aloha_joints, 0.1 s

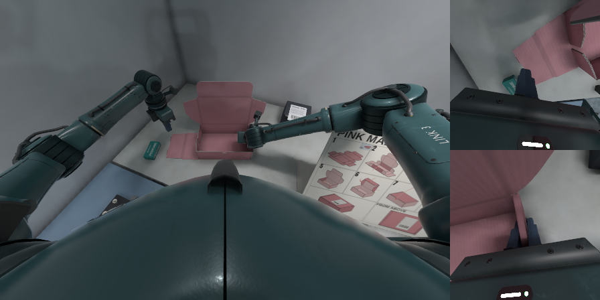R joints 79 23 -122 92 30 -59 104, 537 -111 26, 63 -6 -78, -3 -100 6, 12. L joints 54 33 -54 77 57 -96 -13, 535 242 92, 1 1 -100, -71 -70 -2, 0. Torso joints 452. Base. Head 0 56. Camera 97 1 568, 56 0 -83, 0 -100 0
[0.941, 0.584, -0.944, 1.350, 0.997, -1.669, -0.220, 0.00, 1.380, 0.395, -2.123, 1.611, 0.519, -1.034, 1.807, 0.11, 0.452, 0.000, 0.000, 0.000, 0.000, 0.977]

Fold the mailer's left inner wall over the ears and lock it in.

[0.917, 0.576, -0.903, 1.287, 0.956, -1.659, 0.006, 0.00, 1.338, 0.376, -2.142, 1.573, 0.438, -1.054, 1.857, 0.08, 0.451, 0.000, 0.000, 0.000, 0.001, 0.976]
